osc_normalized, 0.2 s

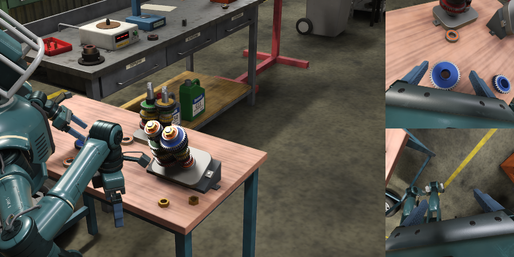R 279 -348 224, -1 0 -100, 0 -100 0, 110. L 287 400 67, 71 -14 -69, -18 -98 1, 99. Base. Camera 150 -1395 985, 27 84 -46, 95 -32 -2

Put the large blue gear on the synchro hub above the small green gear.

[0.000, 0.000, 0.000, 0.000, 0.000, 0.000, -1.00, 0.005, 0.015, -0.122, 0.000, 0.000, 0.000, -0.80, 0.000, 0.000, 0.000]
